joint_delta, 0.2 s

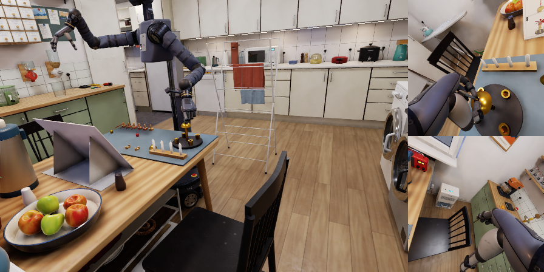R joints 85 19 -57 90 49 -103 55, 607 -59 1314, 0 0 -100, 100 0 0, 96, tips 15 -12 123, 21 106 124, 4 106 125, -13 107 122, -28 104 102. L joints -40 17 50 102 22 -51 37, 162 634 880, 7 -3 -100, -34 -94 1, 4, tips 18 -33 107, 19 -58 108, 6 -45 62, -10 -42 56, -22 -42 51. Torso joints 867. Base. Camera 719 1753 1270, -48 -80 -35, -84 53 -7

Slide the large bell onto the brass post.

R500500500501500500500500 L503497496494495507501496t501495497i501506497m500501501r500500500l500500500 B500500500
